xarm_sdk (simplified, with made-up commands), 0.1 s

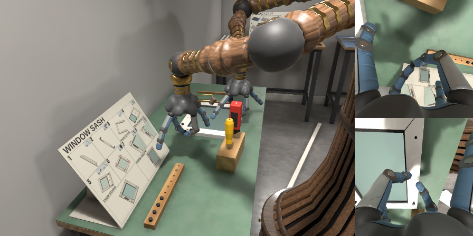R 460 -67 50, 0 0 -100, -64 77 0, 24, tips 0 -22 179, 146 0 158, 0 22 179, -146 0 157. L 652 281 115, -1 0 -100, -79 61 1, 6, tips 0 13 163, 122 0 174, 0 -13 163, -122 0 174. Base. Camera 442 1147 653, 23 -86 -46, -97 -23 -6
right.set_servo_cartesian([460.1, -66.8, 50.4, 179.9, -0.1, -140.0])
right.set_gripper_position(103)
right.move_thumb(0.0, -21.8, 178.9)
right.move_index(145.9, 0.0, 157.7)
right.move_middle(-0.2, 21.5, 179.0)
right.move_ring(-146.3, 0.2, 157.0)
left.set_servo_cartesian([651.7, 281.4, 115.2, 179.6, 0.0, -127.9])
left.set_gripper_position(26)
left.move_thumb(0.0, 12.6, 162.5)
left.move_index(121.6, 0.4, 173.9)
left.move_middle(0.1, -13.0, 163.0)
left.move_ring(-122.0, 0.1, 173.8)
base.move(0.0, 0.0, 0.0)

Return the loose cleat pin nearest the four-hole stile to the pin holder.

right.set_servo_cartesian([460.1, -66.9, 50.0, 179.9, -0.1, -140.0])
right.move_thumb(0.0, -22.1, 179.2)
right.move_index(145.3, 0.0, 157.4)
right.move_middle(-0.2, 21.9, 179.2)
right.move_ring(-146.3, 0.3, 157.0)
left.set_servo_cartesian([656.7, 324.5, 109.9, 179.8, 0.1, -121.5])
left.set_gripper_position(0)
left.move_thumb(0.0, 10.3, 160.4)
left.move_index(121.7, 0.3, 173.8)
left.move_middle(0.0, -9.1, 160.5)
left.move_ring(-122.2, 0.1, 173.8)
